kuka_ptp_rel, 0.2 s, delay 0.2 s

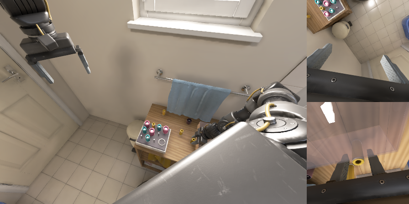R joints 42 70 -120 98 3 -11 57, 271 -456 51, 25 24 -94, -69 72 0, 41. L joints 131 0 -118 73 -78 48 158, 556 64 625, 0 0 -100, 0 100 0, 110. Torso joints 873. Base. Camera 119 -37 865, 58 -31 -76, -47 -88 0

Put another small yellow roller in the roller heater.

R: GRIP(1.0)
